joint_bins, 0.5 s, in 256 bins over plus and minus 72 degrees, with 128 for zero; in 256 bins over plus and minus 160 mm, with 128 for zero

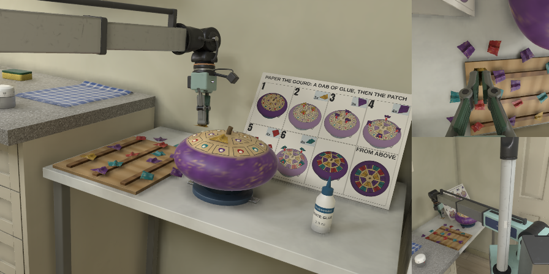R joints -46 89 238 231 -11 -95 72, 707 621 922, 6 -22 -97, -45 -88 17, 5. Torso joints 673. Base. Camera 683 -514 1215, 3 96 -29, 100 -1 8

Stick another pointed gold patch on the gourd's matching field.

138 133 100 100 119 129 155 0 128 128 128 128
